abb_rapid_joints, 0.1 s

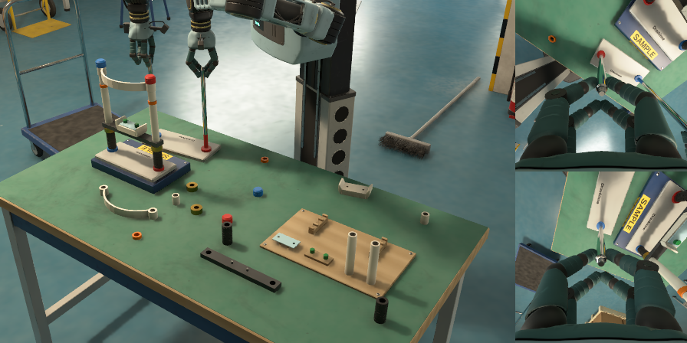R joints 106 53 -104 109 99 -86 3, 456 -206 1025, 0 0 -100, 62 78 0, 8, tips 19 -12 130, 19 12 130, -19 5 128, -19 -6 128. L joints 115 9 -104 111 -70 73 70, 323 -42 1025, 0 0 -100, 90 -44 0, 8, tips 19 13 130, 19 -12 131, -19 -6 128, -19 5 128. Torso joints 728. Base. Camera 1052 1641 1787, -41 -75 -52, -88 48 0
T_ROB_R: MoveAbsJ [106.2,52.5,-103.7,108.7,98.8,-85.9,3.3], vmax, fine, tool0;
T_ROB_R: g_MoveTo 8.2;
T_ROB_R: Set_thumb [18.6,-12.0,130.0];
T_ROB_R: Set_index [18.6,12.4,130.0];
T_ROB_R: Set_middle [-18.6,5.1,127.5];
T_ROB_R: Set_ring [-18.6,-6.1,127.9];
T_ROB_L: MoveAbsJ [114.9,9.3,-103.9,111.3,-70.1,73.0,69.8], vmax, fine, tool0;
T_ROB_L: g_MoveTo 8.2;
T_ROB_L: Set_thumb [19.0,12.8,130.4];
T_ROB_L: Set_index [18.6,-11.7,130.6];
T_ROB_L: Set_middle [-18.6,-6.3,128.0];
T_ROB_L: Set_ring [-18.6,5.1,128.1];
Set_torso [728.3];
Set_base [0.0,0.0,0.0];

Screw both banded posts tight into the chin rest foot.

T_ROB_R: MoveAbsJ [106.5,53.7,-103.8,109.9,98.7,-86.1,20.9], vmax, fine, tool0;
T_ROB_R: g_MoveTo 0.0;
T_ROB_R: Set_thumb [18.7,-0.3,125.0];
T_ROB_R: Set_index [18.6,-5.6,121.9];
T_ROB_R: Set_middle [-18.6,-6.6,121.6];
T_ROB_R: Set_ring [-18.6,5.9,121.9];
T_ROB_L: MoveAbsJ [112.4,11.0,-101.8,113.5,-72.4,75.0,46.3], vmax, fine, tool0;
T_ROB_L: g_MoveTo 0.0;
T_ROB_L: Set_thumb [18.9,2.2,126.2];
T_ROB_L: Set_index [18.6,3.8,123.6];
T_ROB_L: Set_middle [-18.6,3.3,124.0];
T_ROB_L: Set_ring [-18.6,-3.4,124.1];
Set_base [0.0,-0.1,0.0];
